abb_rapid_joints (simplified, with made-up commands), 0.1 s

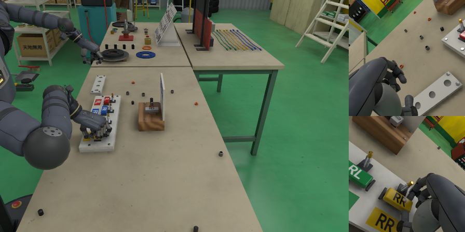R joints 71 39 -98 135 28 -96 104, 410 -101 29, 3 2 -100, 99 -11 3, 11, tips 18 29 107, 18 63 108, 6 45 63, -10 43 56, -22 42 51. L joints 67 107 -76 126 86 -39 7, 401 420 123, 5 -2 -100, -96 26 -6, 14, tips 18 -26 106, 18 -67 108, 6 -44 74, -10 -40 66, -21 -39 59. Torso joints 654. Base. Camera 475 -925 621, 22 82 -52, 97 -24 3
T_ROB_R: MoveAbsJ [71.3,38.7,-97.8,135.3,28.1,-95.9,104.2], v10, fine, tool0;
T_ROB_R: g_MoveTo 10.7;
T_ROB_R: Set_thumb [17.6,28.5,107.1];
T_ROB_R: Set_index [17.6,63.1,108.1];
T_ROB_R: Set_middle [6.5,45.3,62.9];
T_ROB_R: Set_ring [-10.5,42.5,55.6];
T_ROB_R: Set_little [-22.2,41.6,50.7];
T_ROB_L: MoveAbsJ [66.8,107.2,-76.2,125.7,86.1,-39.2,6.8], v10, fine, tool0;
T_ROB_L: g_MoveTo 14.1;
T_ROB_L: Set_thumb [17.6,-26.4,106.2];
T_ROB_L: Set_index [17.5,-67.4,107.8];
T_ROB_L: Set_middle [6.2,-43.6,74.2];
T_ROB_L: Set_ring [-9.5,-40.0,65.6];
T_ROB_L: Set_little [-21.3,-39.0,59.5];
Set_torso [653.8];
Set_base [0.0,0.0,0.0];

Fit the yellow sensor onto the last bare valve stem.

T_ROB_R: MoveAbsJ [71.7,38.5,-99.2,134.9,27.6,-95.1,105.0], v60, fine, tool0;
T_ROB_R: g_MoveTo 0.0;
T_ROB_R: Set_thumb [16.7,36.5,103.1];
T_ROB_R: Set_index [19.0,53.1,103.5];
T_ROB_R: Set_middle [6.5,44.6,62.5];
T_ROB_R: Set_ring [-10.7,42.7,55.5];
T_ROB_R: Set_little [-21.9,41.6,50.5];
T_ROB_L: MoveAbsJ [66.9,107.2,-76.1,125.7,86.2,-39.3,6.7], v10, fine, tool0;
T_ROB_L: g_MoveTo 14.4;
T_ROB_L: Set_thumb [17.6,-25.6,106.9];
T_ROB_L: Set_index [17.6,-66.7,107.8];
T_ROB_L: Set_middle [6.3,-43.7,74.3];
T_ROB_L: Set_ring [-9.5,-40.0,65.7];
T_ROB_L: Set_little [-21.2,-39.0,58.9];
